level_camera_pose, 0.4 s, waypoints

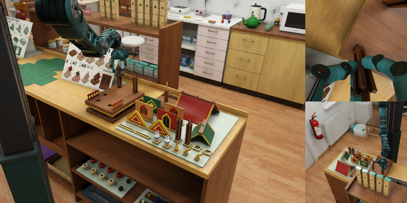R -179 616 1403, -2 100 -3, -58 -4 -81, 11, tips 0 -6 151, 16 9 152, -14 8 152. Base. Camera 1627, 1 50 87, 100 -2 0
R455654601498600497442496419011t500500500i500500500m500500500 B500500500

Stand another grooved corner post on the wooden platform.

R455655601498600497443497418000t499507497i487494494m513491493
